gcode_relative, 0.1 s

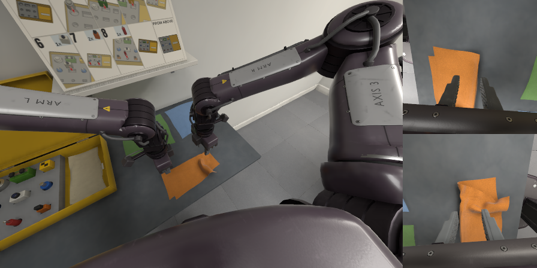R 422 -109 102, 0 0 -100, -94 -35 0, 38. L 381 58 102, 0 0 -100, 97 25 0, 34. Base. Head -15 52. Camera 128 -20 599, 59 -16 -79, -26 -97 0

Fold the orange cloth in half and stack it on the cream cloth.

T1 G91 G1 X-3.8 Y0.1 Z-0.4 A0.0 B0.0 C3.4 S70.9
T2 G91 G1 X-3.8 Y1.1 Z-0.7
